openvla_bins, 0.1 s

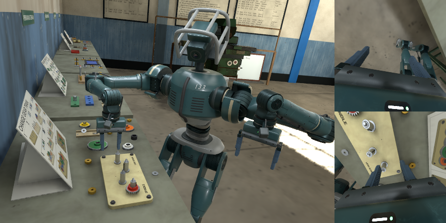R -231 143 972, -10 94 34, -95 1 -32, 52. L 298 160 814, -9 93 35, -82 -27 50, 110. Base. Camera 607, 10 -93 -34

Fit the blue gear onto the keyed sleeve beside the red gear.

116 121 141 129 125 127 121 128 128 128 128 128 128 255 128 128 128
